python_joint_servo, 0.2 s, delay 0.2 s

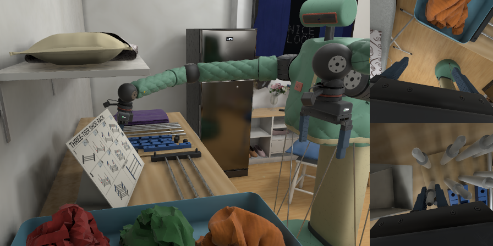R joints 84 35 -88 77 -105 77 -134, 986 -219 113, 24 -2 -97, -5 -100 0, 20. L joints 14 111 -12 123 108 -82 34, 529 562 305, 0 0 -100, 13 -99 0, 110. Torso joints 622. Base. Camera 1060 1151 590, -27 -92 -30, -96 28 -1
right.servo_j([1.474, 0.615, -1.544, 1.346, -1.825, 1.348, -2.333])
right.gripper.move(0.020)
left.servo_j([0.246, 1.929, -0.206, 2.143, 1.890, -1.424, 0.594])
left.gripper.move(0.110)
torso.move(0.622)
base.move(0.000, 0.000, 0.000)

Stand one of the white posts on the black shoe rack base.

right.servo_j([1.505, 0.623, -1.533, 1.371, -1.809, 1.385, -2.323])
right.gripper.move(0.000)
left.servo_j([0.249, 1.930, -0.209, 2.144, 1.890, -1.424, 0.594])
